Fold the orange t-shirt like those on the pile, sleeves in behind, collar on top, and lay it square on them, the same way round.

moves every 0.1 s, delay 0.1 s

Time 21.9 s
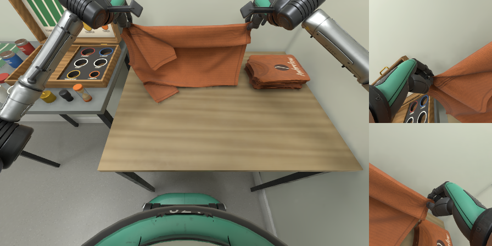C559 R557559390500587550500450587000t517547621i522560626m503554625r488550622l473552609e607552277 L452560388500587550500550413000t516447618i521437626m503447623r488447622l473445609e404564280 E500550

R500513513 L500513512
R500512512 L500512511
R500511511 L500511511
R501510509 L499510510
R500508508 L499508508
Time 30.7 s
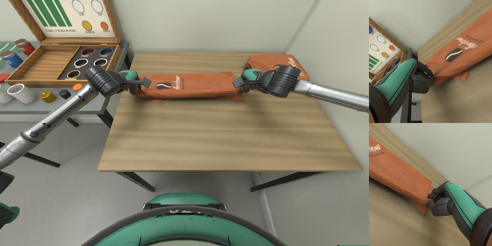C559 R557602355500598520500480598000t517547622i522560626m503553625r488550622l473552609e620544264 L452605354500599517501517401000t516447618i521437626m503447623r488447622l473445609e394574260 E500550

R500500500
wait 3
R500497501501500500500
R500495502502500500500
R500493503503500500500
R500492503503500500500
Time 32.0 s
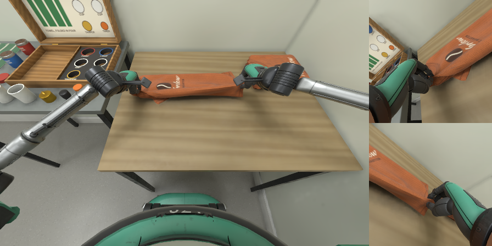C559 R557597357500597526500474597000t517547622i522560626m503553625r488550622l473552609e620543263 L452605354500599516501516401000t516447618i521437626m503447623r488447622l473445609e394574259 E500550

R500494502
R501496501501500500500
hold
hold
R500500500
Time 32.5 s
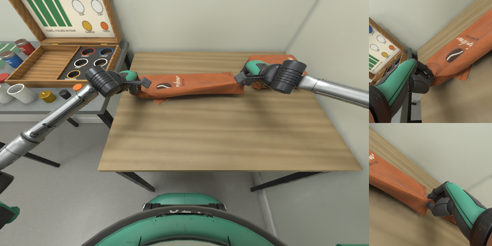C559 R557595358500596529500471596000t517547622i522560626m503554625r488550622l473552609e620543263 L452605354500599516501516401000t516447618i521437626m503447623r488447622l473445609e394574259 E500550

L499500500
L499500500501500501500
R500500501502498500500 L500501500502500501500
R500501501504495500500 L501503499503500500500
R501502501506493501500 L500504499503500500500
R501502501506492501500 L500504499504500500500
R501501502505493501500 L500504499504500500500
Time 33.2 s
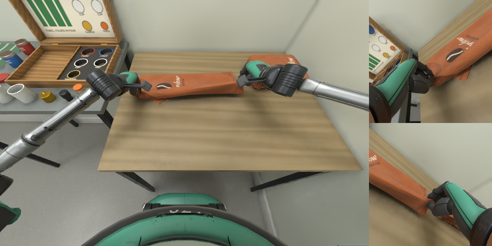C559 R557596359498594533494466594000t517547621i522560626m503554625r488550622l473552609e621543261 L452607354500598520501520402000t516447618i521437626m503447623r488447622l473445609e394574258 E500550

R500501502504495501500 L500503499
R496501502504495501500e500514493 L500503500502500500500
R498500502504495501500e498528487 L500503500503500500500
R501502501505494501500e497536481 L500504500503500500500
R503501502507494501500e496532481 L500504499504500500500
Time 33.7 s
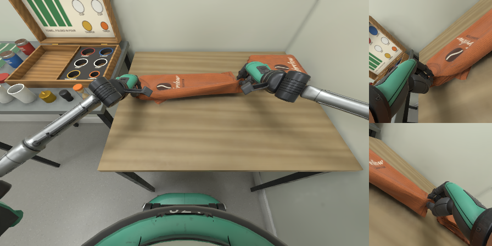C559 R556596360492591540485459590000t517547621i522560626m503554625r488550622l473552609e622548257 L452609354500597525501525403000t516447618i521437626m503447623r488447622l473445609e393575256 E500550

R503502502507494501500e496523485 L500504499504500500500
R502501502506494501500e497515489 L500503500503500500500
R501502500
R500504498501499500500e498508495
R500505497e497510494
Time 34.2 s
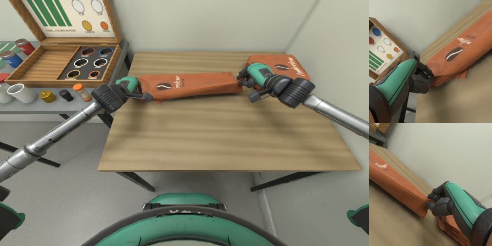C559 R557597361487587548477450584000t517547621i522560627m503554625r488550622l473552609e620559250 L452610354500595530501530405000t516447618i521437626m503447623r488447622l473445609e393576254 E500550

R500506495e496512493
R499506495e496512492
R499507494e495513491
R499507494e495513490
R500507493e495512490
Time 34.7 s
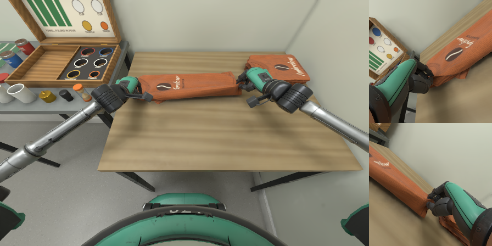C559 R557600359487587548477450584000t517547621i522560627m503554625r488550622l473552609e618565246 L452610354500595530501530405000t516447618i521437626m503447623r488447622l473445609e393576254 E500550

R500507493e495512490
R500507493e495511490
R500507494e495510490
R500505494e495508491
R500505494e496507492
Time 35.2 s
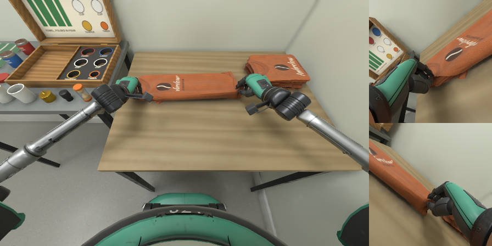C559 R557604356487587548477450584000t517547621i522560627m503554625r488550622l473552609e616571241 L452610354500595530501530405000t516447618i521437626m503447623r488447622l473445609e393576254 E500550

R500504495e497506493
Re498504496
R500500499
hold
hold
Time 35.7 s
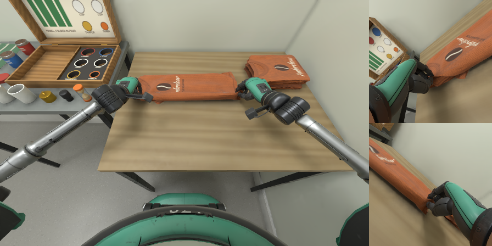C559 R558606354487587548477450584000t517547621i522560627m503554625r488550622l473552609e614573238 L452610354500595530501530405000t516447618i521437626m503447623r488447622l473445609e393576254 E500550

R500501499 L500500498501500500500
R500503498499501500500e495507497 L500501497502500500500
R499505497499502500500e491512495 L500501497503500500500
R499506497499502499500e489514494 L499500497503500500500
R499506497499502499500m502489494e489514494 L500500496503500500500
R500506497498502500500e488514493 L500500496503500500500
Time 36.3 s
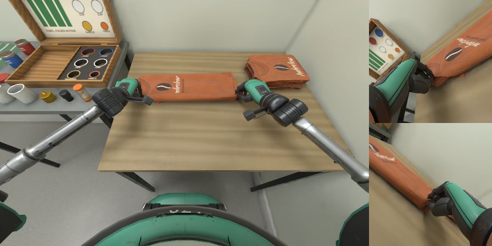C559 R557608353488587547479452585000t517547621i522560627m503554625r488550622l473552609e611577236 L452611353500594533501533406000t516447618i521437626m503447623r488447622l473445609e393576252 E500550

R500505497499502500500e489512493 L500501497502500500500
R501503498e491509495 L500501498502500500500
R500503498499501500500e494506497 L500501498
hold
L500499500
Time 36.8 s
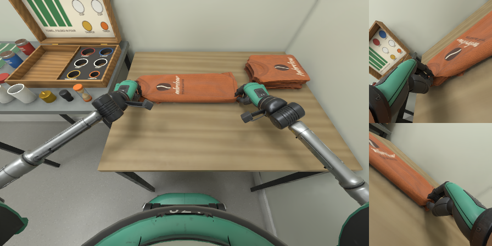C559 R558610352490588545481453586000t517547621i523560627m504554625r488550622l473552609e606583233 L452611352500593537501537407000t516447618i521437626m503447623r488447622l473445609e392577250 E500550

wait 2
R500499499t504533478 L500499499t505475484
Rt503524486i497477490m500492496r500502500l500502500 L500499498t503484491i499522492m501504498r500498500l500498500
R500498498t500501498i498492496m500502499r500508500l500507500 Lt501505502i500510497m501496501r500493500l500493500
R500498498499500499500t498491502i498497498m500503500l500507500 L500499498t499517506i500505499m501494502
R500499498t498482503i499503499m501510501r500511500l500509500 L500499498t499526506i499498499m501488502r500490500l500492500
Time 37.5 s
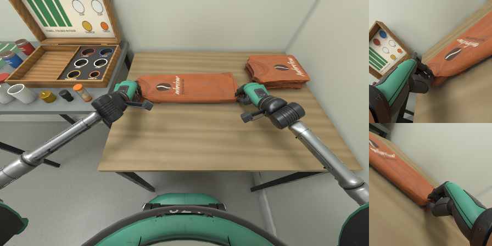C559 R557610351490589545481454587000t517547621i522560626m503554624r488553622l473554609e606583233 L452611352500593537501537407000t516448618i522437626m503446624r488444621l473443609e392576249 E500550

R500499498t498486503i499501499m501505501r500504500l500505500 L500499498t498521505i499501499m501494501r500497500l500497500
R500499498t499487501i500507500m500508500r500507500l500508500 L500499498t500513501i500495500m500493500r500494500l500494500
R500499498499500500500t500497500i500503500m500502500r500503500l500504500 L500499498t500502500i500498500m500499500r500498500l500497500
R500499498t501495500i500507501m500507500r500508500l500508500 L500499498t500505500i500493500m500494500r500493500l500492500
Rt501494500i500507500m500507500r500508500l500508500 L500499498t500505500i500493500m500494500r500493500l500493500
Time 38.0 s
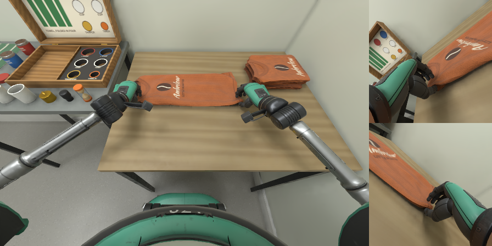C559 R558610350491589544481455587021t514528624i521564625m504564625r488564622l473566609e607582233 L452610351500593537501537407023t515473624i521436625m504434625r488435622l473433609e391576249 E500550

R500499498499500500500i500506500 L500499498
R500499498 L500499498r500498500
R500499498 L500499498
R500499497499500500500 L500499498
R500498494497500499500 L500498494
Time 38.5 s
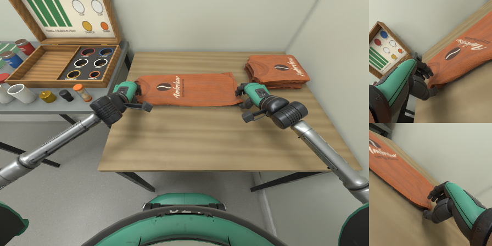C559 R558609349491590543481456588034t515522624i521571625m504571625r488572622l473574609e608581233 L452610350500593537501537407034t515478624i521429625m504429625r488428622l473426609e391576248 E500550

R500497491496500499500 L500497490499500500500
R499495488495500499500 L500495487498500500500
R500494487494500499500 L500494486497500500500
R500491489493501499500 L500492487496500500500
R500490491493502499500 L500490489496500500500e493491502
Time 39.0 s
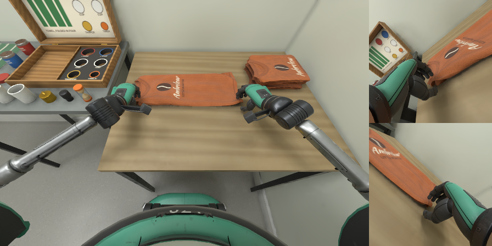C559 R558608344492593536480463591034t515522624i521571625m504571625r488572622l473574609e611578232 L452608344500594535501535406034t515478624i521429625m504429625r488428622l473426609e389574246 E500550

R499488492493503498500 L500488491495500500500e494490505
R500486493492504498500 L500486492494500500500
R500483494492504499500 L501483493494500500500
R500482495493504499500 L501481494494500500500
R500481497494504499500 L500480496494500500500
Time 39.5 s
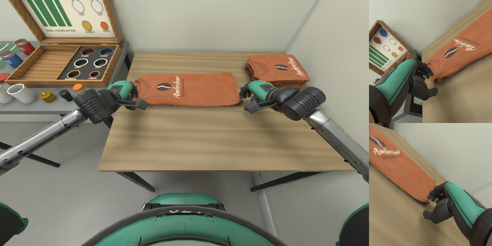C559 R558601339496597524485476596034t515522624i521571625m504571625r488572622l473574609e613575236 L452602339500596526501526404034t515478624i521429625m504429625r488428622l473426609e386570248 E500550

R499481499494503499500e497500516 L500480498495500500500
R500483500494503499500 L500482499495500500500
R500486500496502499500 L500485500496500500500
R500492500498501500500 L500492500
R500496500499501500500 L500497500
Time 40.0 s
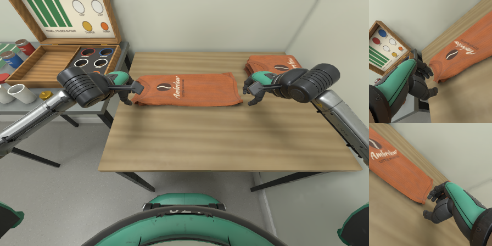C559 R558593338499599514490486598034t515522624i521571625m504571625r488572622l473574609e612575244 L452593338500598518501518402034t515478624i521429625m504429625r488428622l473426609e386568253 E500550

hold
hold
B500499499
B501498490
B503496473
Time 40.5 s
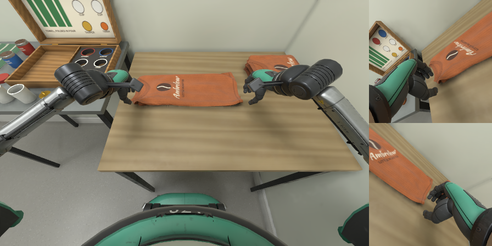C559 R558592338499599513491487599034t515522624i521571625m504571625r488572622l473574609e612575245 L452592338500599517501517401034t515478624i521429625m504429625r488428622l473426609e387568253 E500550

B505494455
B506492442
B507492436
B507492436
B506493443
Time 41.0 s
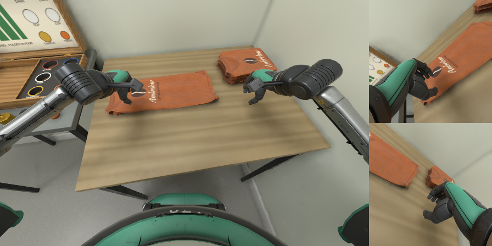C559 R558592338499599513491487599034t515522624i521571625m504571625r488572622l473574609e610575247 L452592338500599517501517401034t515478624i521429625m504429625r488428622l473426609e385568250 E500550

B505494456
B503496473
hold
hold
hold
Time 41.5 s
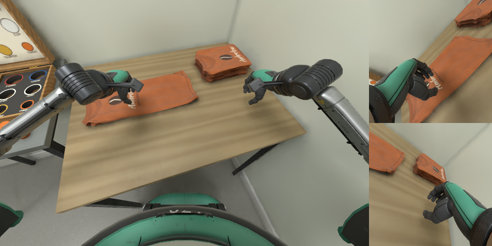C559 R557592338499599513491487599034t515522624i521571625m504571625r488572622l473574609e611575245 L452592338500599517501517401034t515478624i521429625m504429625r488428622l473426609e386568253 E500550

hold
hold
hold
R491499499500502500500t500495500i500505500m500505500r500505500l500505500 L499501504499504500500t500505500i500495500m500495500r500495500l500495500
R482499499500504501500t500489500i500511500m500511500r500511500l500510500 L498502509499507500500t500511500i500489500m500489500r500489500l500490500
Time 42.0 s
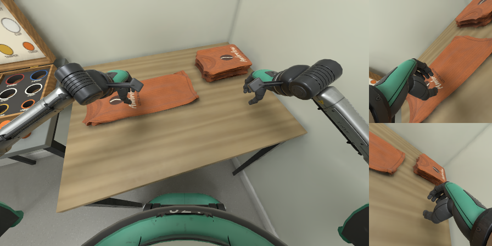C559 R557592338499599513491487599034t515522624i521571625m504572625r488572622l473574609e612575245 L452592338500599517501517401035t515478624i521429625m504428625r488428622l473426609e386568253 E500550

R476500500500505501500t500489500i500511500m500511500r500511500l500511500 L497502513499510500500t500511500i500489500m500489500r500489500l500489500
R473500500499505501500 L497503515498512500500
R470500499499506501500e483507522 L498503517498513500500
R468500499499507501500e484505525 L498504518498514500500
R466500499499507501500e483502528 L497504519498515500500
